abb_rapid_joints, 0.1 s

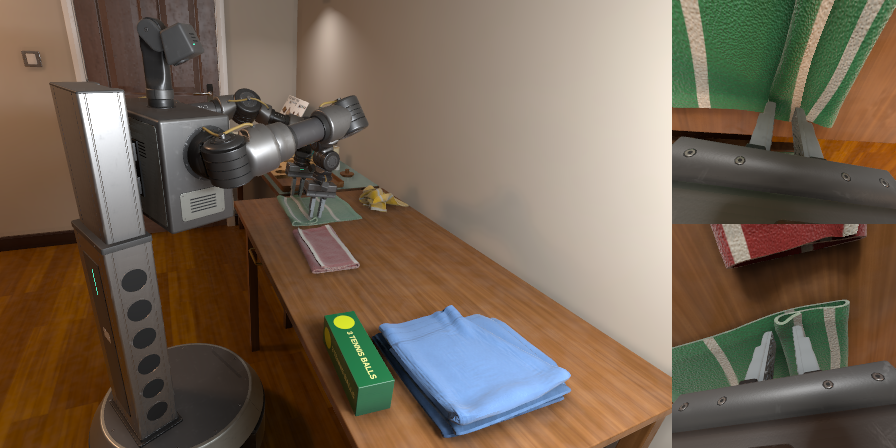R joints 103 7 -122 85 -58 24 105, 536 -83 795, -14 7 -99, -89 43 16, 22. L joints 99 -6 -137 47 -67 42 -151, 634 128 795, -13 7 -99, -89 43 15, 22. Torso joints 622. Base. Camera -414 -1013 1353, 69 60 -41, 67 -74 6
T_ROB_R: MoveAbsJ [103.2,7.4,-122.2,85.1,-57.9,24.1,105.1], vmax, fine, tool0;
T_ROB_R: g_MoveTo 22.5;
T_ROB_L: MoveAbsJ [98.9,-6.0,-136.9,46.8,-66.7,42.3,-151.4], vmax, fine, tool0;
T_ROB_L: g_MoveTo 21.7;
Set_torso [622.0];
Set_base [0.0,0.0,0.0];

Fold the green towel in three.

T_ROB_R: MoveAbsJ [105.3,6.8,-124.6,85.7,-57.2,20.7,105.6], vmax, fine, tool0;
T_ROB_R: g_MoveTo 28.6;
T_ROB_L: MoveAbsJ [99.2,-5.0,-133.9,47.1,-64.1,38.0,-149.7], vmax, fine, tool0;
T_ROB_L: g_MoveTo 28.7;
Set_base [0.1,0.0,0.0];
